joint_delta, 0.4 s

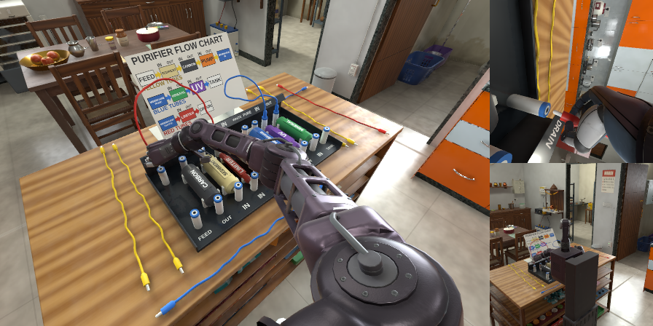R joints 58 36 -60 54 122 -42 -134, 677 -166 120, 79 16 -59, -15 99 6, 3, tips 14 28 90, 16 48 91, 5 38 52, -9 36 47, -18 35 43. Torso joints 754. Base. Head -41 46. Camera 113 -55 616, 53 -45 -72, -65 -76 0

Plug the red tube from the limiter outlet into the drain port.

R493494507488503497485497t503520489i504482487m500500500r500500500l500500500 B500500500
